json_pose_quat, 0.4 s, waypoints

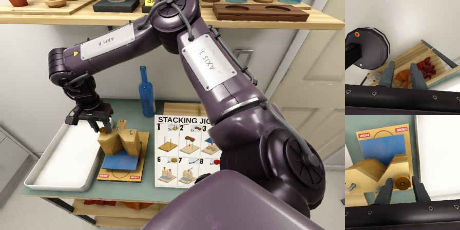R 559 -172 1037, -1 0 -100, 81 58 0, 38. L 410 250 1031, 0 -1 -100, 100 0 0, 30. Base. Head -49 46. Camera 110 -60 1512, 45 -53 -72, -75 -66 0
{"right": {"position": [0.559, -0.172, 1.037], "rotation": [0.003, -0.457, -0.889, 0.001], "gripper": 0.038}, "left": {"position": [0.410, 0.250, 1.031], "rotation": [0.003, 0.707, 0.707, -0.001], "gripper": 0.030}, "base": [0.000, 0.000, 0.000], "head": [-0.855, 0.802]}

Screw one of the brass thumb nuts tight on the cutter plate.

{"right": {"rotation": [0.001, -0.025, -1.000, -0.001]}, "left": {"position": [0.409, 0.250, 1.032], "rotation": [-0.001, 0.707, 0.707, -0.003]}, "base": [0.000, 0.000, 0.001]}
